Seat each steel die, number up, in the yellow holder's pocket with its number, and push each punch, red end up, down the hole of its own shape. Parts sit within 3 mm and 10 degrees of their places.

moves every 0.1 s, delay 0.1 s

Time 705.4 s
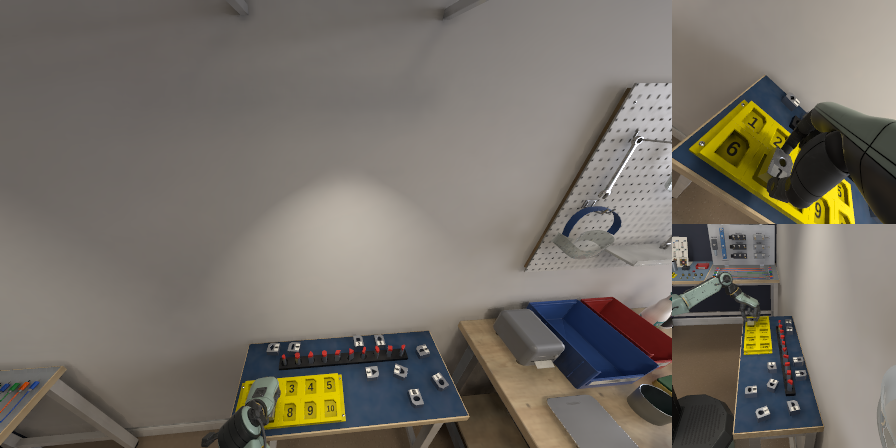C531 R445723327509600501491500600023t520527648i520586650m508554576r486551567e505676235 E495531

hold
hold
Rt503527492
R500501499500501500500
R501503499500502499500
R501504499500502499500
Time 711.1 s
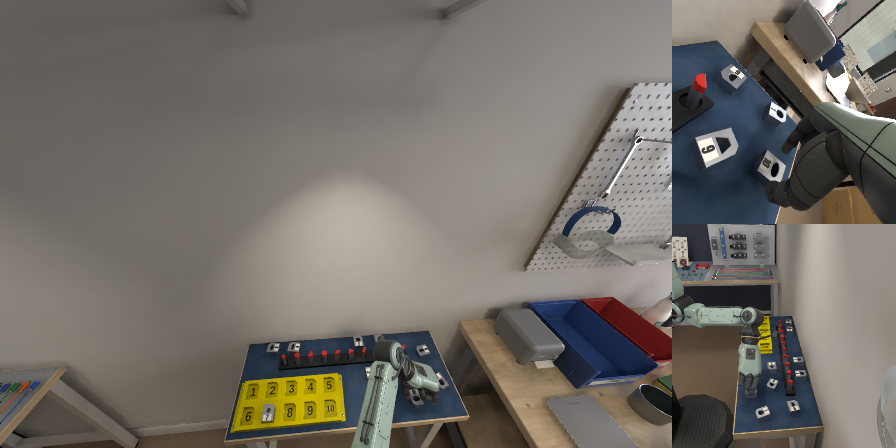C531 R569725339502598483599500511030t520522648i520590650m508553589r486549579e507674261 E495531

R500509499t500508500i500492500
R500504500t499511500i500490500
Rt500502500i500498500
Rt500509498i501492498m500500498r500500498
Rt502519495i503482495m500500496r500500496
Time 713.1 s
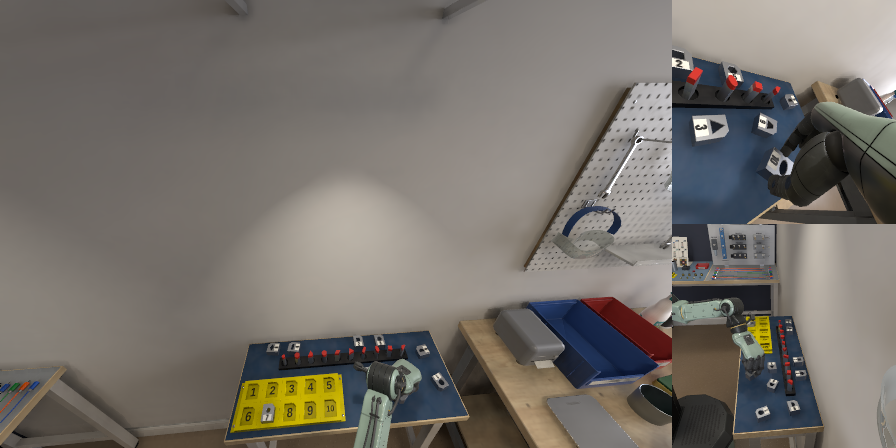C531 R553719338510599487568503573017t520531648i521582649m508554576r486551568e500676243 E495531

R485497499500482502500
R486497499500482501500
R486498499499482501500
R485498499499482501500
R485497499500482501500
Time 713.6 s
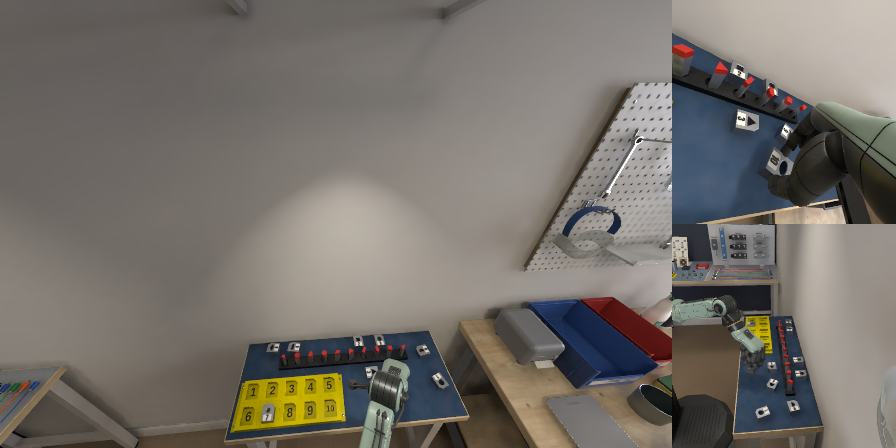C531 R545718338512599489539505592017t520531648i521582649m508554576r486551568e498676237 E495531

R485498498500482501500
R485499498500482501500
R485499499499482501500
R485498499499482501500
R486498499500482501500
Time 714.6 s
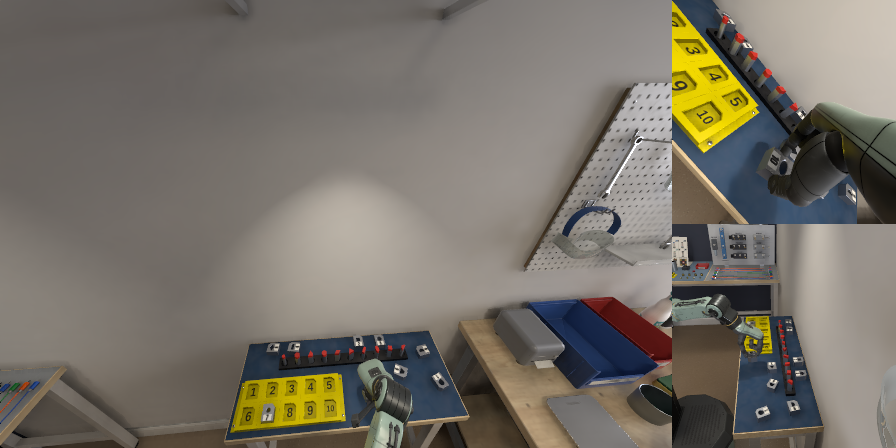C531 R528717337515599499469506595017t520531648i521582649m508554576r486551568e496676235 E495531

R485500497500482500500
R484499497500482501500
R484499497500482501500
R485500497500482501500
R485500497501482501500
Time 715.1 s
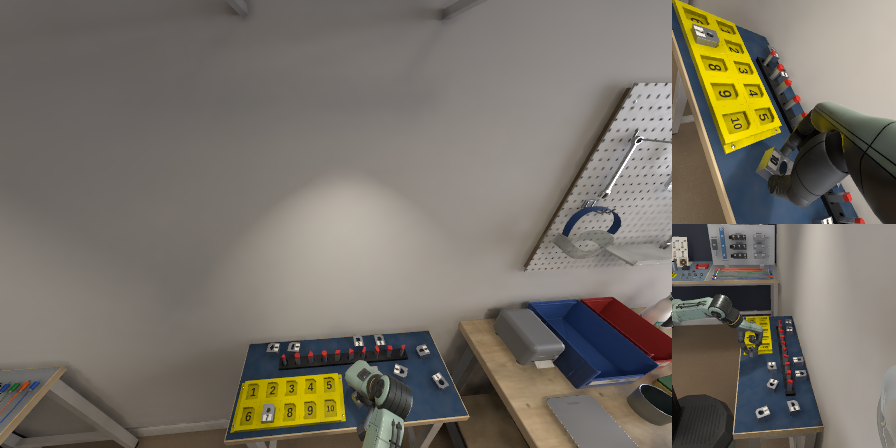C531 R520717336515599505438505578017t520531648i521582649m508554576r486551568e497676236 E495531

R485500497501482501500
R485500497500482501500
R485500497500482501500
R485500497501482501500
R485500497501482501500
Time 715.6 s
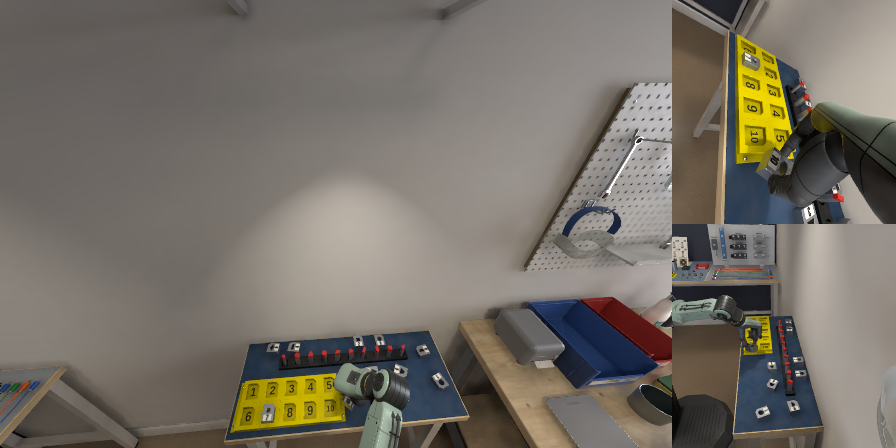C531 R510718334511599512413503549017t520531648i521581649m508554576r486551568e499676240 E495531

R485501497500482501500
R485501497500482501500
R485502497501482501500
R486502497501482501500
R486503497500482501500
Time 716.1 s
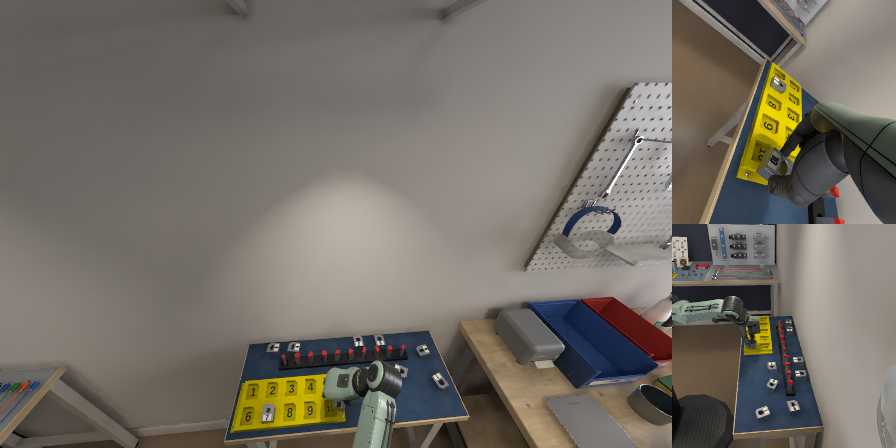C531 R502719333505599516402502519017t520531648i521581649m508554576r486551568e500676243 E495531

R486504497500484501500
R488505498500486501500
R492506499500490501500
R496506499500494501500
R498503499
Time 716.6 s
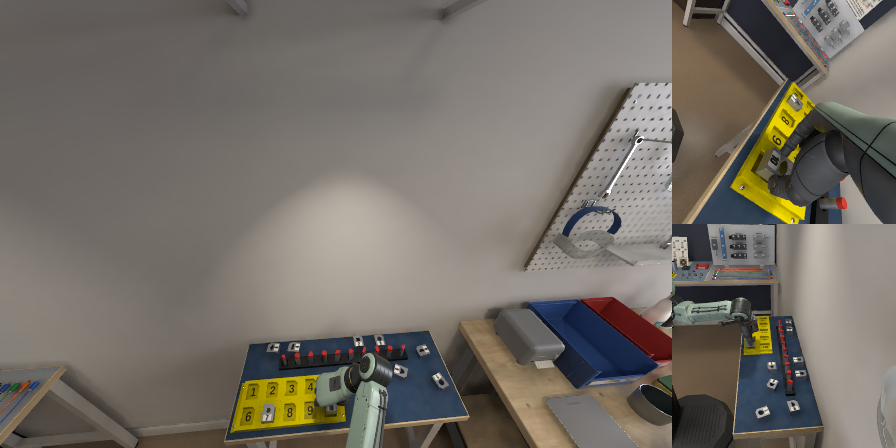C531 R496723332500599517400501493017t520531648i521581649m508554576r486551568e501676248 E495531

hold
hold
hold
R500501499
R499503499500501501500
R499504499
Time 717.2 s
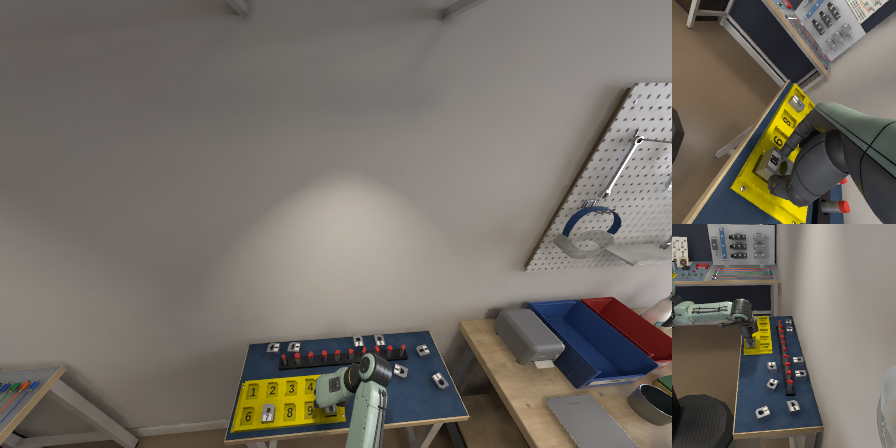C531 R496723332499599517400500492017t520531648i521581649m508554576r486551568e501676248 E495531

R500504499
R500504499
R500504500
R500505500
R500505500t504527492i503475492r500501499
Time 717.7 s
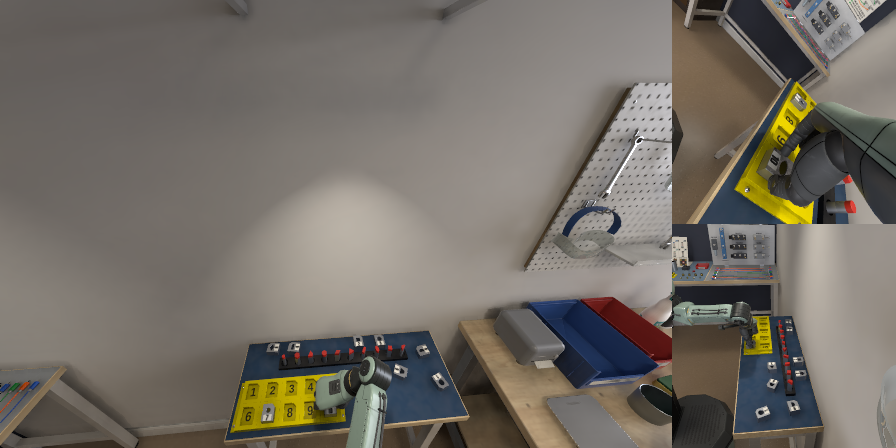C531 R496727331498599517400500493017t520531648i521581649m508554576r486551568e501676247 E495531

hold
R500500500
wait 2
Rt502519495i503482495
Rt501506499i501495499
Rt500499500i500501500
R500499500
Rt500499500
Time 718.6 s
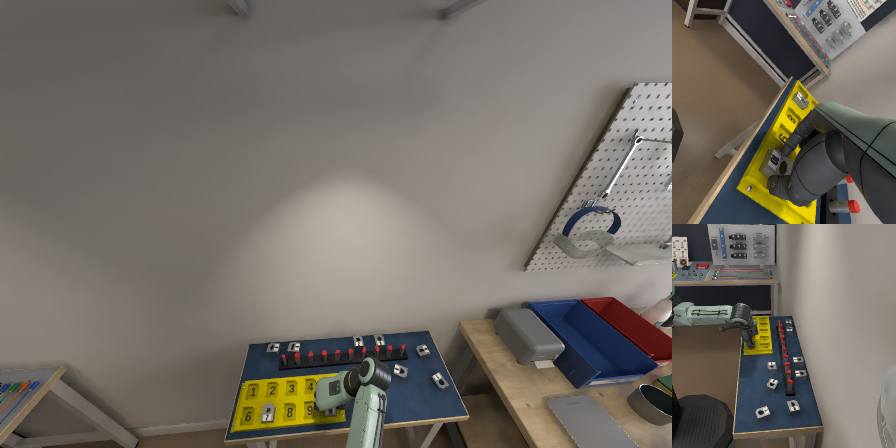C531 R496728331498598517400500493020t520529649i520584650m508554576r486552567e501676247 E495531

R500498500i500501500
R500493500t500498500i500502500
R502488502
R509484511502500500500t500494500i500505500m500499503r500499502
R518482522503500500500m500499507r500497507
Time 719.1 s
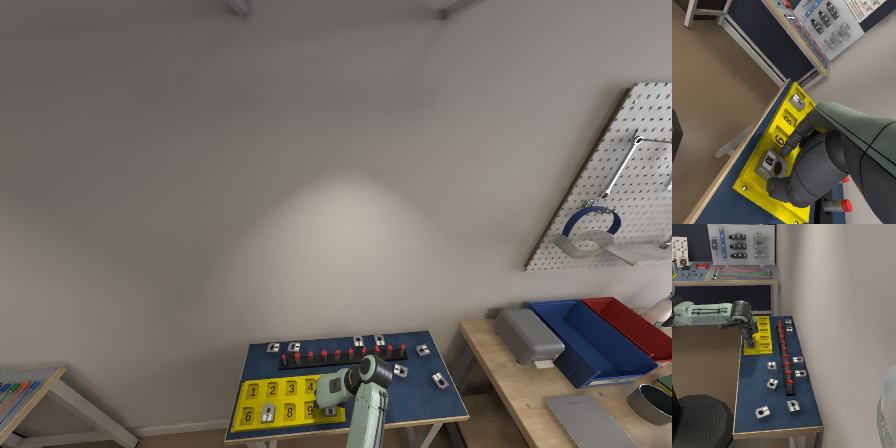C531 R497723334498598519400500493024t520526649i520586650m508553577r486552567e502676249 E495531

R527484532504500501500t499496500m500498509r500497508
R532489537505500501500m500499508r500498508
R535491538505500500500m500500506r500499506
R535491538505500500500
R534492538506500500500m500501502r500500502
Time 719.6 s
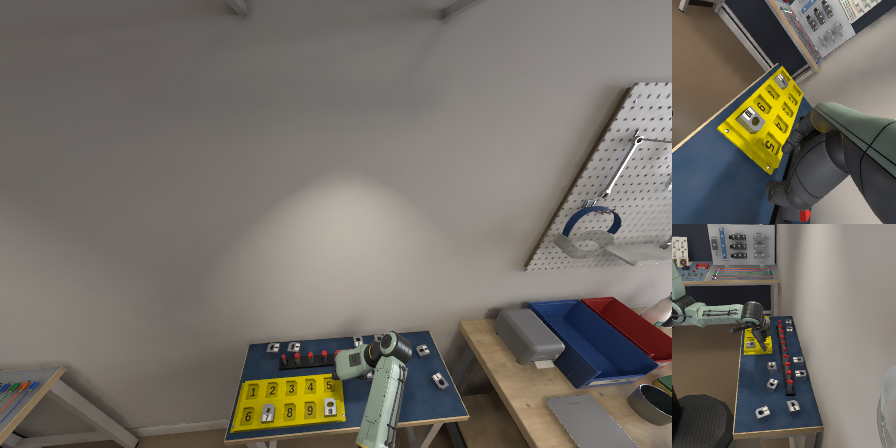C531 R514716353497596527400499493029t520522649i520589650m508552588r487548579e511672268 E495531

R535493538506500500500r500500501
R535494539505500500500m500500501
R535496539505499500500
R535500537505499499500
R533503535505500499500
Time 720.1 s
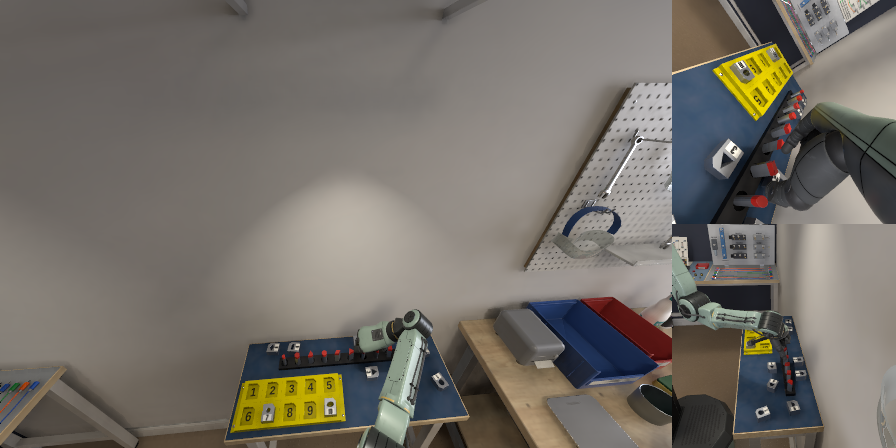C531 R532714373495593535400498491029t520522649i520590650m508552589r487548579e522664283 E495531

R529507531505500499500
R525511526504500499500
R518512519503500499500
R511511511
R505507505501500499500
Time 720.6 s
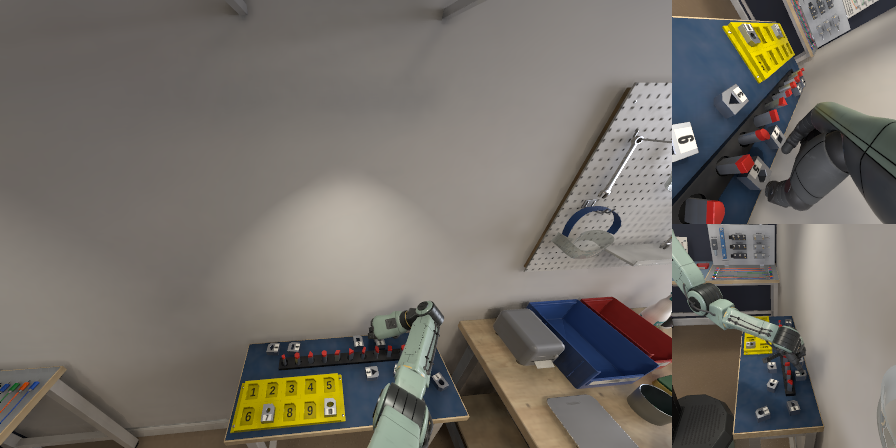C531 R546719388495591541400499490029t520522649i520590650m508552589r487548579e535650300 E495531

hold
R500500500
hold
hold
R499506501
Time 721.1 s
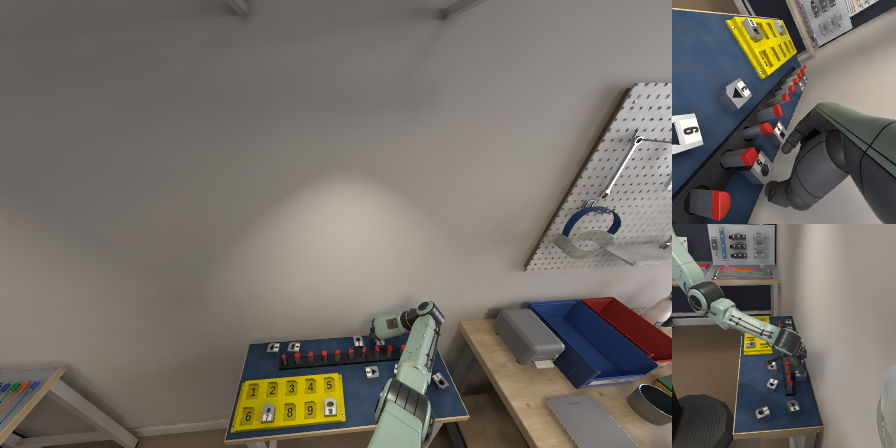C531 R547720389496591542400500490029t520522649i520590650m508552589r487548579e535649300 E495531

R499514502
R499517502501500500500
R500516501i500501500
R500513500t500504500i500497500
R500510500t500507500i500494500
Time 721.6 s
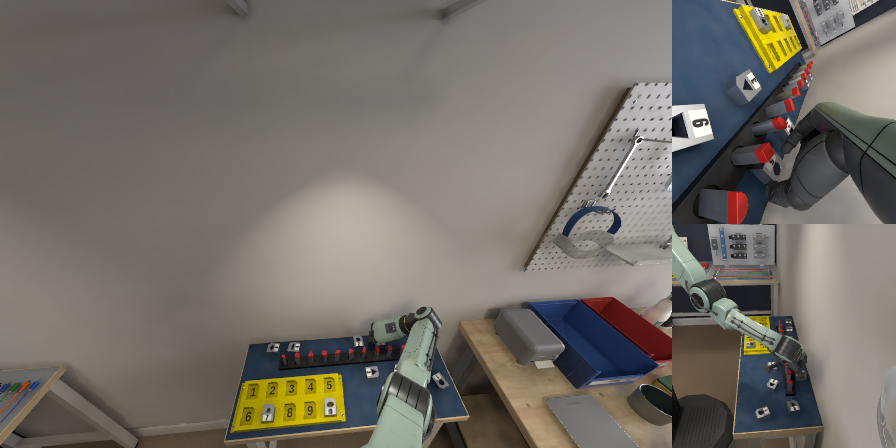C531 R546727389496590542400500490029t520522649i520590650m508552589r487548579e537647303 E495531

R500507500t500510500i500491500
Rt500502500i500497500
Rt500506499i500495499m500500499r500500499
Rt501515496i502487496m500500496r500500497
Rt502525493i503477493r500500496
R499496500t502525493m500500496
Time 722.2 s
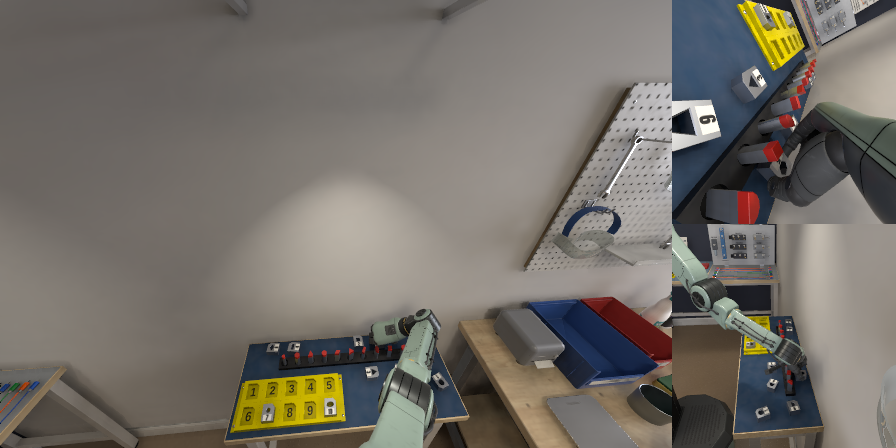C531 R546730389496590542400500490018t520530648i520582649m508552588r487548578e537645304 E495531

R498491499t502526492i504476493m500500496r500500497
R493484499m500500496r500500497
R485479497i504475493m500500496r500500497
R480475495t502525493m500500496r500501497
R476474492m500500496r500501497
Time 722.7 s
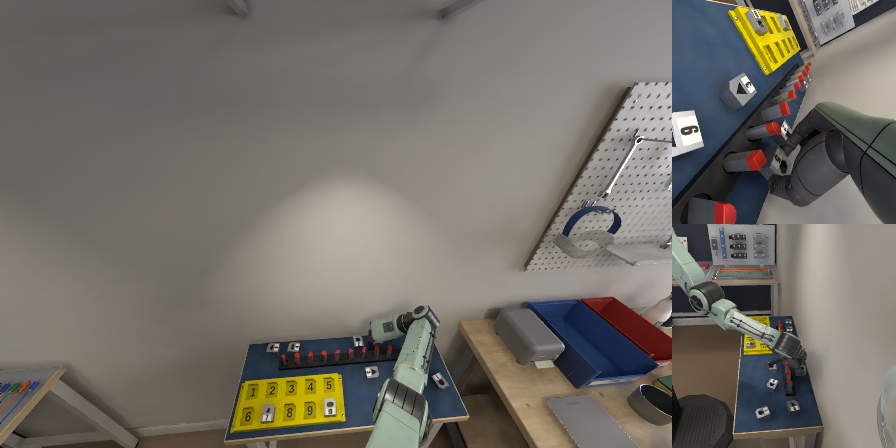C531 R543724389496591542400500490016t520531648i520582649m508552581r487548573e533651299 E495531

R473474491
R471477486m500501497r500501497
R469481480499500500500
R468487473
R466493467m500501499r500502499
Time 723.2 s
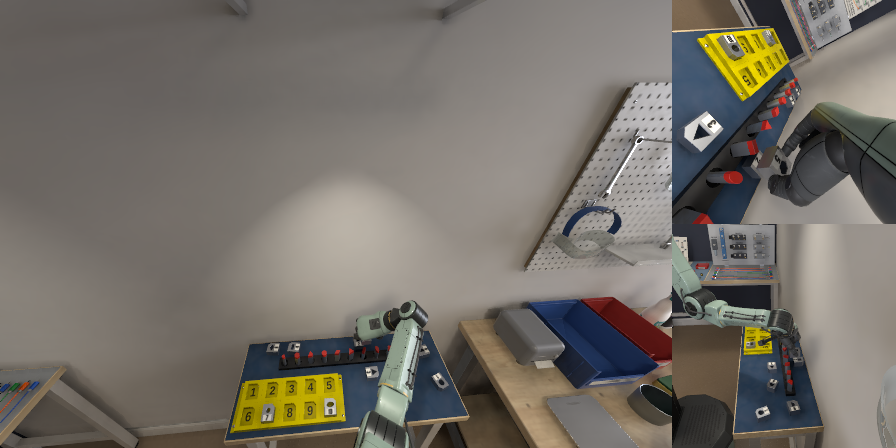C531 R528711382497591542400501491017t520531648i520582649m508553576r487550569e522662288 E495531

R466499464500500501500
R466505463
R466511464500501501500
R466516466
R468519468500501501500
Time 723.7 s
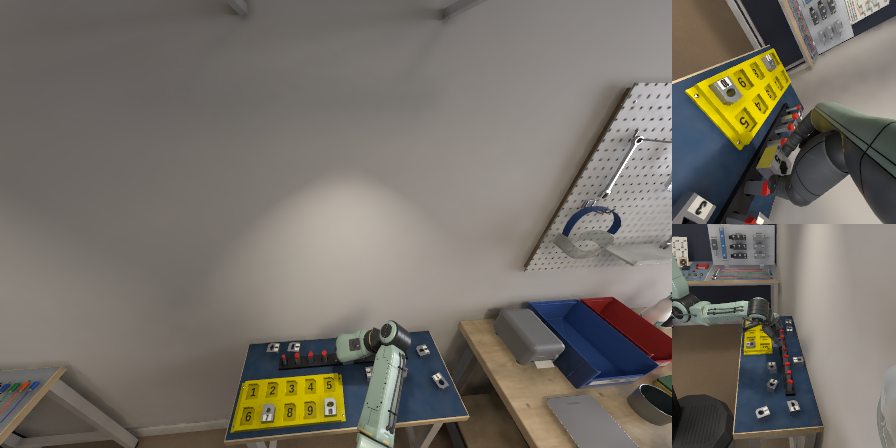C531 R509712362497591542400501492018t520531648i520582649m508554575r487552568e509673267 E495531

R472521473500501501500
R478519479
R485514487500500501500
R492510493
hold
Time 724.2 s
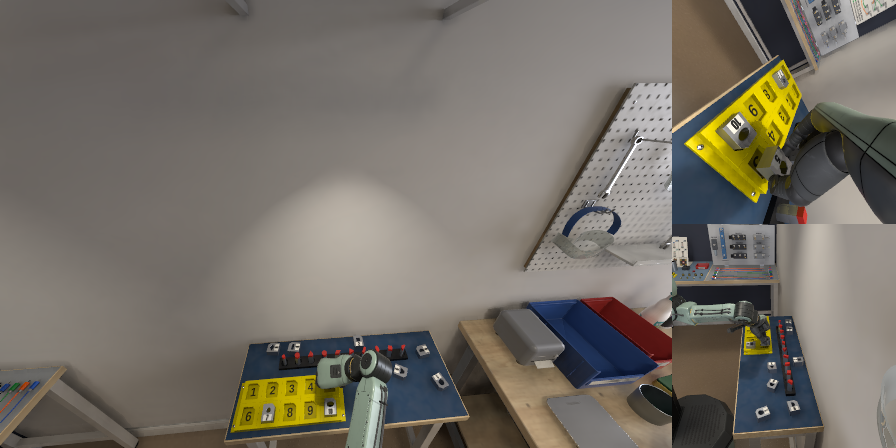C531 R495722349497591542400500494018t520531648i520582650m508554575r487552568e502676250 E495531

R500500499
hold
hold
R500500500
R499502500
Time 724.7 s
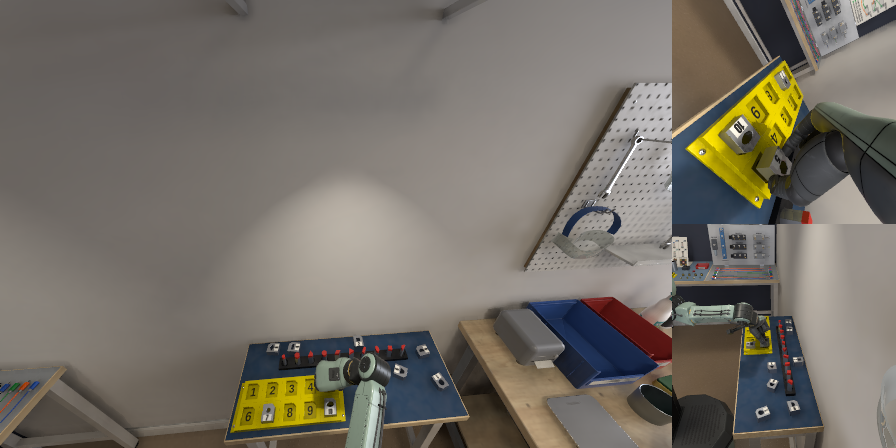C531 R495723348497591542400499493018t520531648i520582650m508554575r487552568e502676249 E495531

R499503499
R500504499
R500504499
R500504500
R500505500
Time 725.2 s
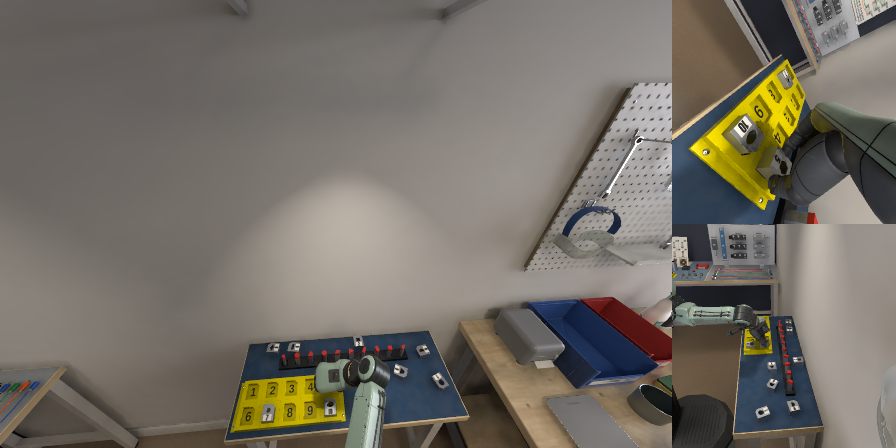C531 R494726348497591542400499493018t519531648i520582649m508554575r487552568e502676249 E495531

R500506499
R500504499
R500502500
hold
hold
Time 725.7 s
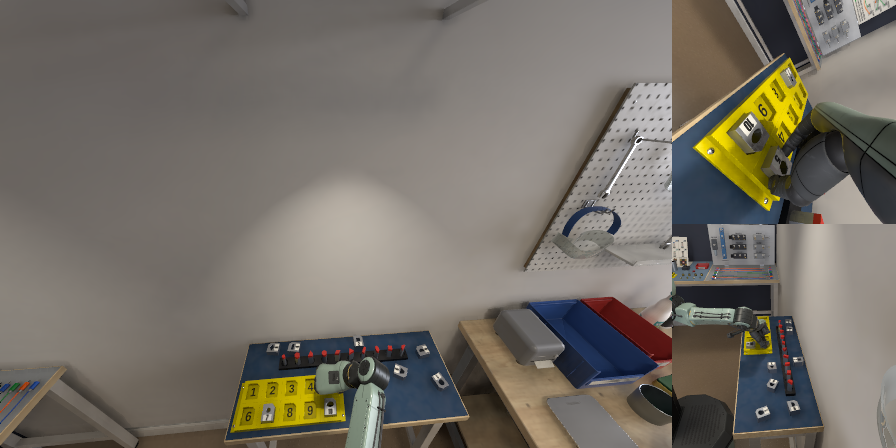C531 R494728348497591542400500493018t519531648i520582649m508554575r487552568e502676249 E495531

Rt502516496i502485496
Rt500503500i500497500
R500500500t500499500i500501500
hold
Rt500499500
R500498500i500501500
R500494500t501497500i500502500
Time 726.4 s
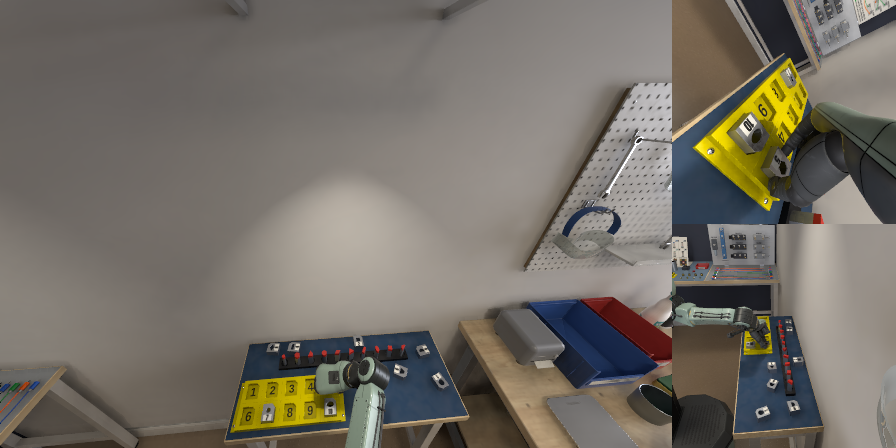C531 R494728348497591542400500493021t519529648i520584650m508554575r487552568e502676249 E495531

R501489502t501498500
R508483510t500494500i500505500m500499503r500499502
R515479520t500495500m500498508r500498506
R522478529m500498509r500499506
R528481535m500499509r500499507
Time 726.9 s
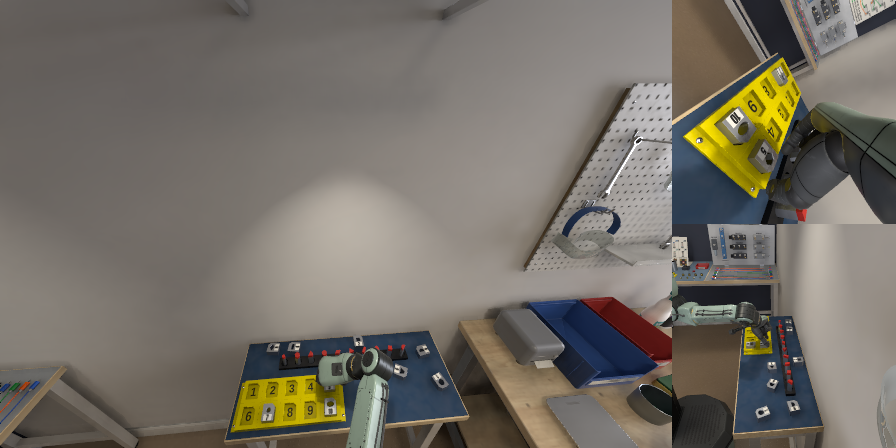C531 R499719355497591542400499493028t519523649i520589650m508552581r487550571e505675258 E495531

R530485538m499500506r500499506
R530490539m499501504r500498505
R529497540m500501502
R528504540m500500502
R526510535501501499500m500500501r500500501
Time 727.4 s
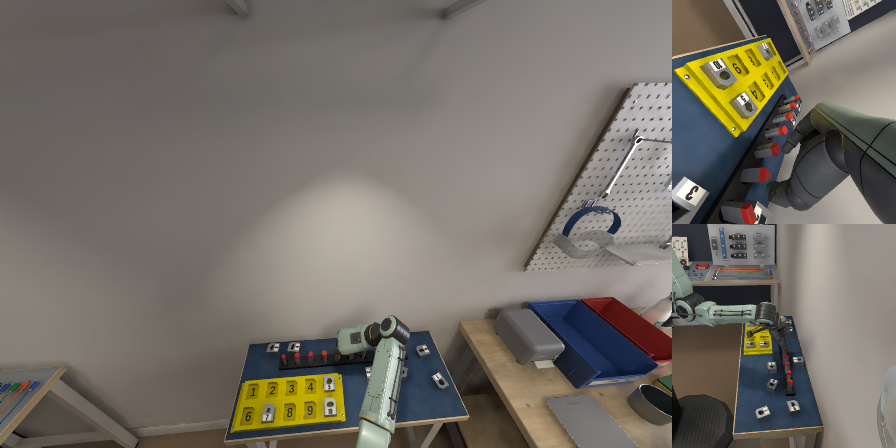C531 R515714376496591542400499493030t519522648i520590650m508553589r487548579e516666282 E495531

R522512528
R514511518
R508508510
R503505504
hold
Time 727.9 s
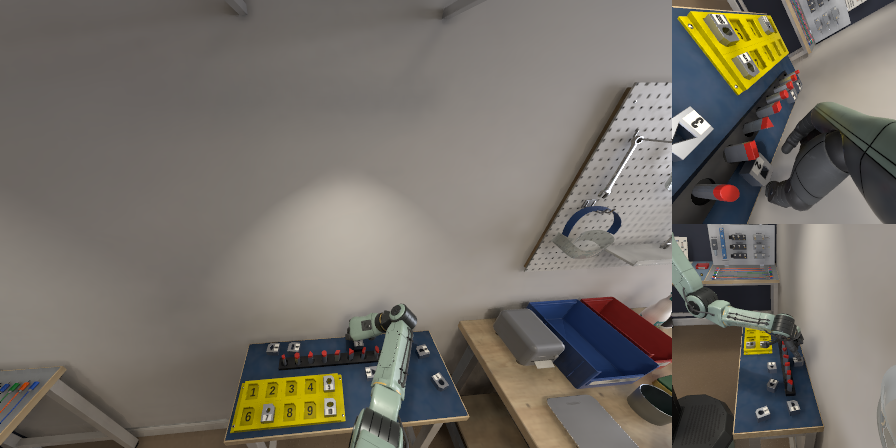C531 R524720388497591542400499494030t519522649i520590650m508552589r487548580e521660292 E495531

hold
hold
R500509501
R499517502500499499500
R499518502
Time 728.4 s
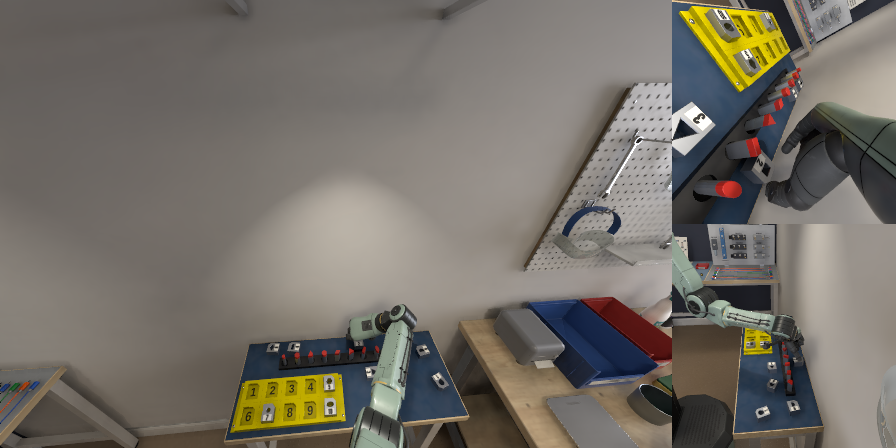C531 R524723388497591542400500494030t519522649i520590650m508552589r487548580e522660292 E495531

R500515501t500502500
R500511500500500500500t500505500i500496500
R500508500t500508500i500492500
R500504500t500510500i500489500
Rt500502500i500498500
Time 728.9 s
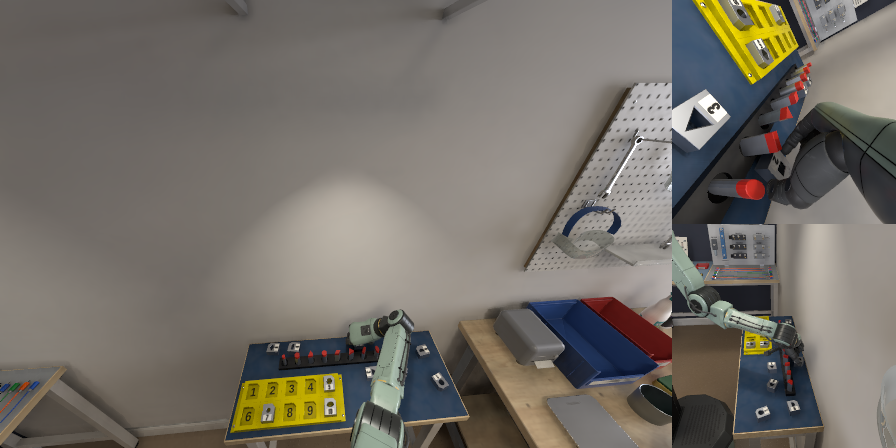C531 R524729388497591542400500493022t519528649i520585650m508552589r487548580e522659294 E495531

Rt501509498i501492498m500500498r500500497
Rt502519495i503482495m500500496r500500496
Rt503526492i504476492
R499495499t502525493m500500496r500500496
R496488499t502527492i504475492m500500496
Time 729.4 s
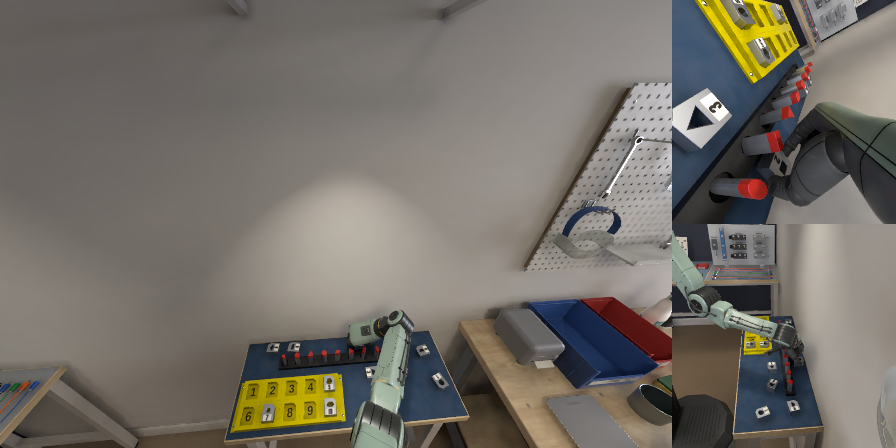C531 R524729388498591542400501493017t520531648i521582649m508552586r487548576e522659293 E495531

R487479498m500500496r500500497
R478471495m500500496r500501497
R468469491500500501500m500500496r500501497
R462470488
R459476484m500500497r500501497
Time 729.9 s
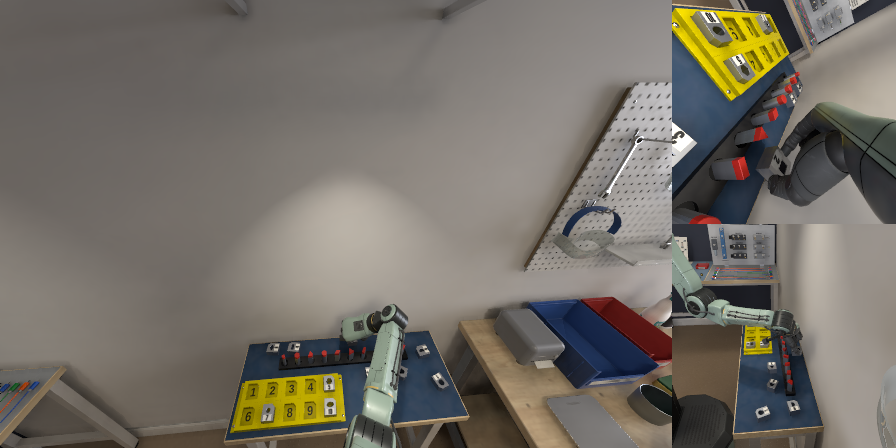C531 R514718386497591542400500493017t520531648i521582649m508553580r487549571e516664288 E495531

R458482480
R457489475m500501498r500501498
R457494472500499501500r500502498
R458497471
R458500471
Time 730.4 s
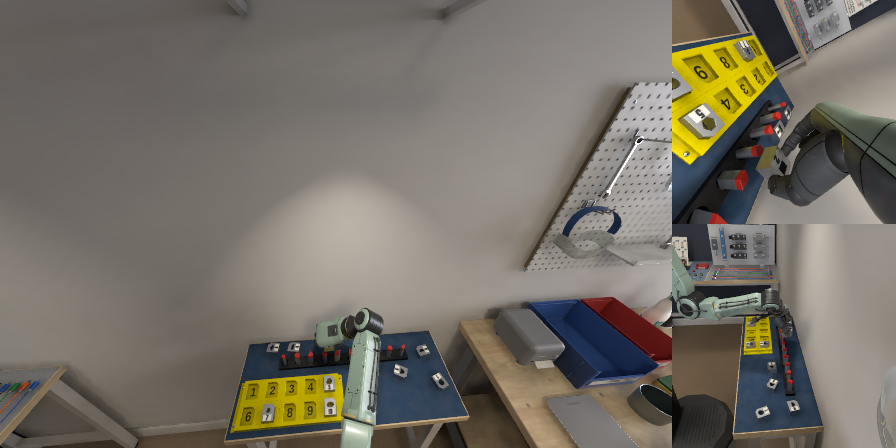C531 R491709374497591542400500493017t520531648i521582649m508553576r487551568e506671274 E495531

R458503471
R458505472
R458507473
R458510473
R458513474
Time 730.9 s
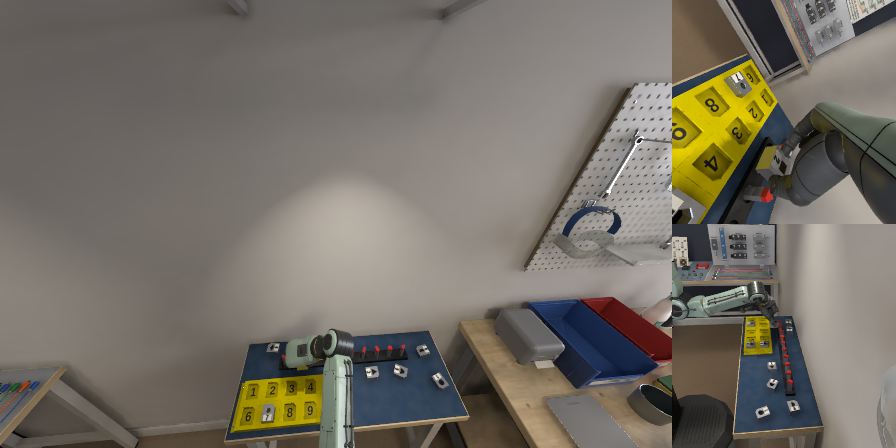C531 R465712357497591542400500493017t520531648i521582649m508554576r487552567e499676254 E495531

R459515476
R464517480500500500500
R470517483
R480514489t504527492
R489509494
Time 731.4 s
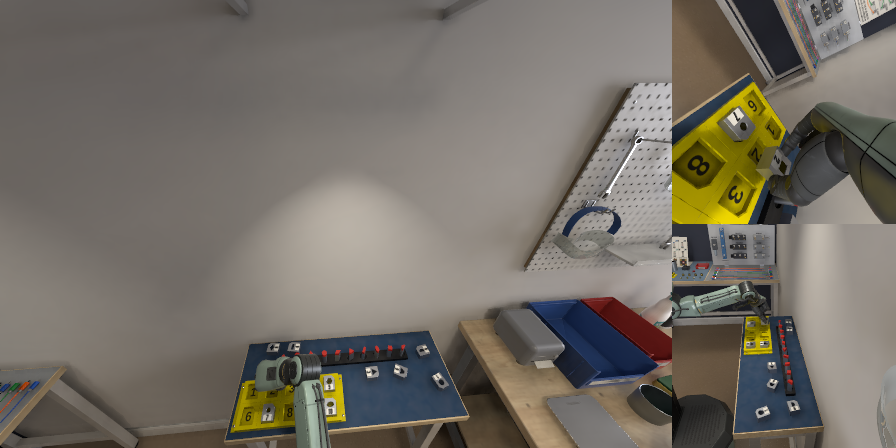C531 R445721345498591542400501493017t520531648i521582649m508554576r487552567e498676245 E495531

R496504498
R499501499
hold
hold
hold
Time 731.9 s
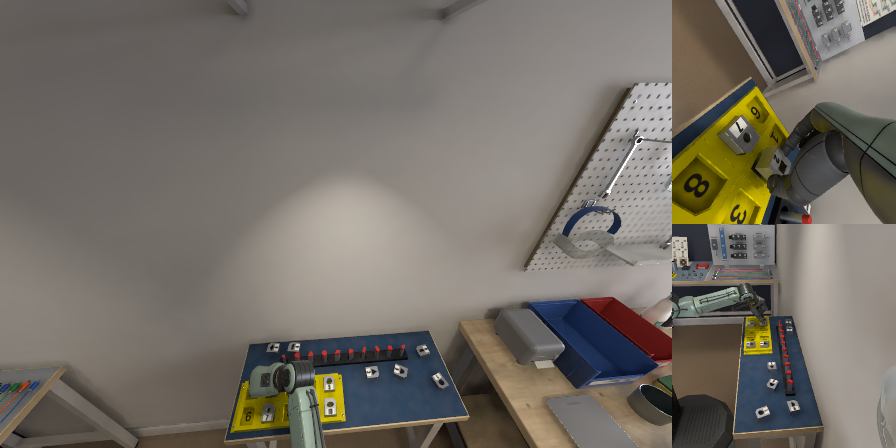C531 R443723344497591542400500493017t521531648i521582649m508554576r487552567e498676245 E495531

R500501500500500501500
R500502500
R501504500500501501500
R500504500
R500505499
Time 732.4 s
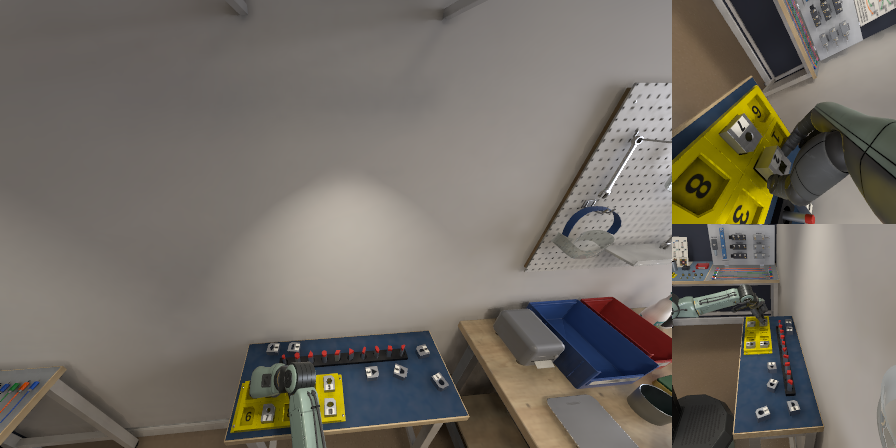C531 R444725345496591542400499494017t521531648i521582649m508554576r487552567e499676244 E495531

R500505499
R500505499
R500504500
R500503500
hold
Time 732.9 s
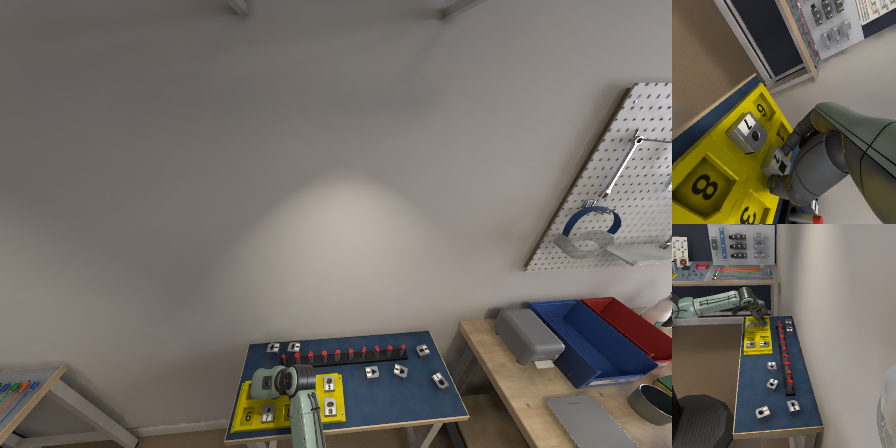C531 R443728345496591542400499494017t521531648i521582649m508554576r487552567e499676244 E495531

hold
Rt503526492i503476493
Rt501512497i501488497
R500500500t500499500i500499500
Ri500501500
R500499500t500499500
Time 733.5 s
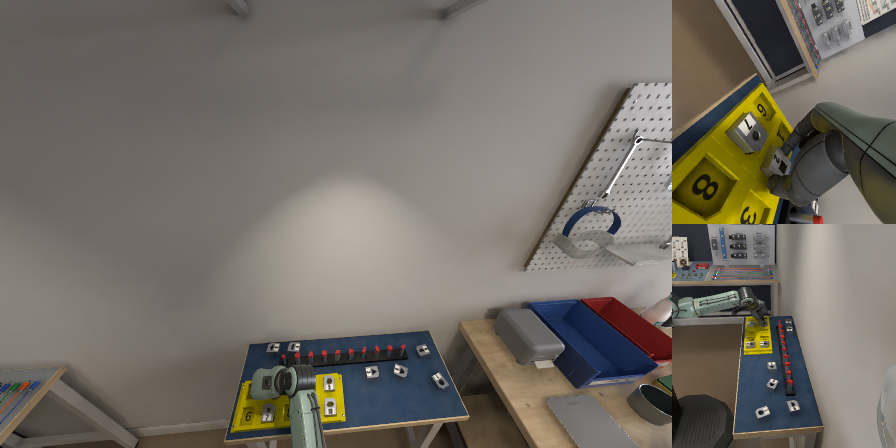C531 R443728345497591542400499494018t520531648i521583650m508554576r487552567e499676244 E495531

hold
R500498500t500499500i500501500
R500493500t500498500i500502500
R502488500500501500500
R511483501499506500500t500494500i500504500m500499503r500499502
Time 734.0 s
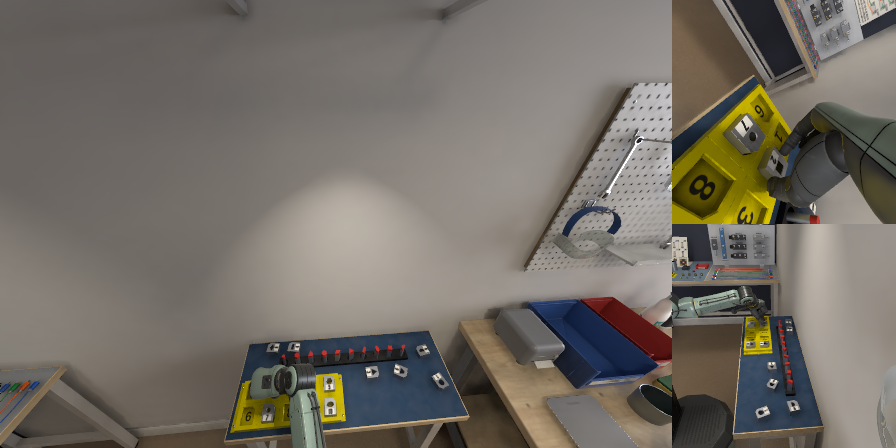C531 R443725344496591542400499494022t520528648i521585650m508554576r487552567e499676244 E495531

R521481502498511500500i499504500m500499507r500497507
R528484502497515499500m500500507r500497508
R531489502496517499500m500500507r500497508
R533492503496518500500i499501500m500500507r500499506
R533494503497519500500r500500504
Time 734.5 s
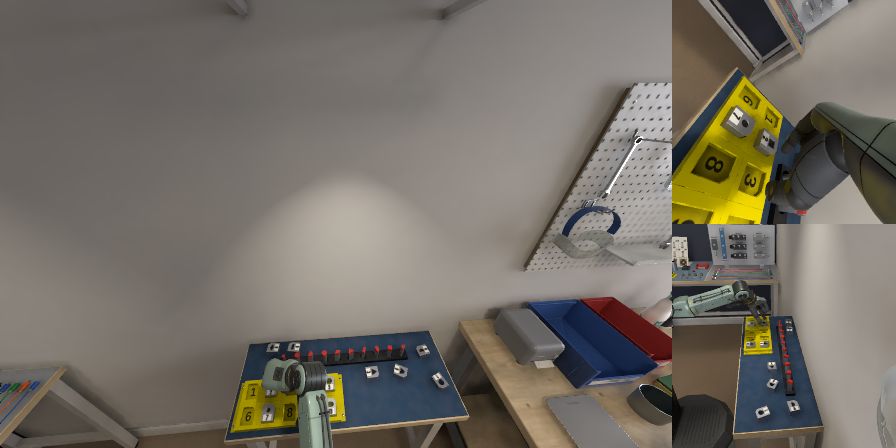C531 R459717345507593536403499522029t520522648i520590650m508552586r487548577e500676239 E495531

R533495503497519500500
R534496503497518500500r500500501
R534497503497518500500m500500501
R534497503497519500500
R534498503497519500500
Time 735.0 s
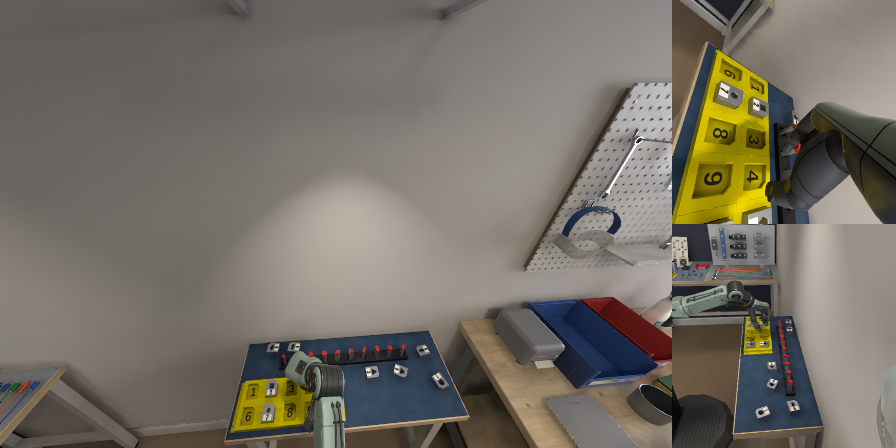C531 R479715347517595525417500555030t520522648i520590650m508552589r487548579e499676235 E495531

R534498503497518501500
R534498503497518501500
R534498502498518501500
R534499502498518501500
R534499502498519501500
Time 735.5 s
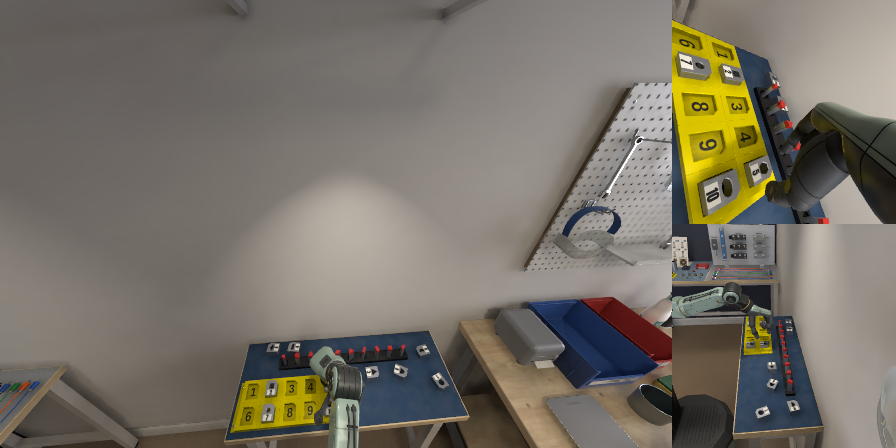C531 R498714347520597514440501580030t520522648i520590650m508552590r487548579e498676235 E495531

R534498503499519501500
R535499503499518501500
R535499502499518501500
R535499502499518502500
R535499502499518502500
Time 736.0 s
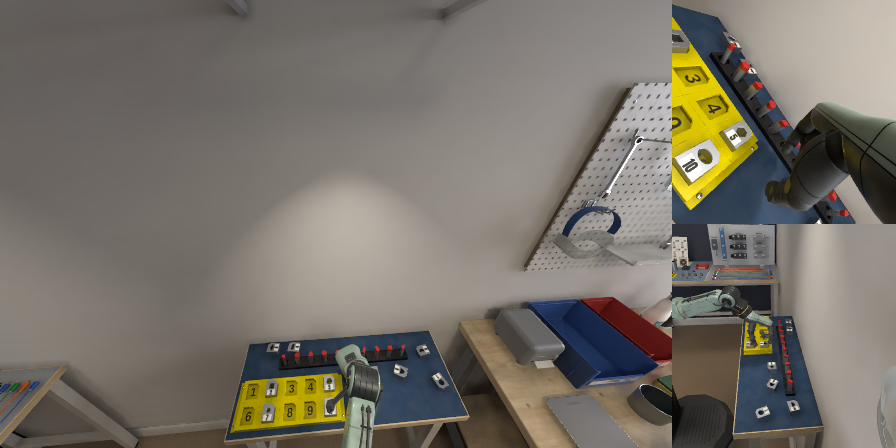C531 R517713348519598504472501596030t520522648i520590650m508552590r487548579e498676237 E495531

R535499502499519502500
R535499502500519501500
R535499502500518501500
R535499501500518502500
R535500501500518502500
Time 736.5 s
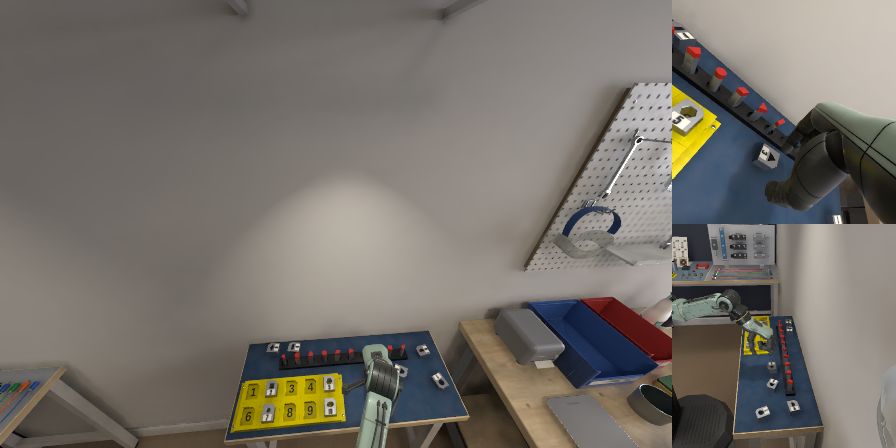C531 R535713349515599498504501600030t520522648i520590650m508552590r487548579e499676241 E495531

R535500501500518501500
R535499502501519501500
R535500501501519501500
R535500501501518501500
R535500501501518501500
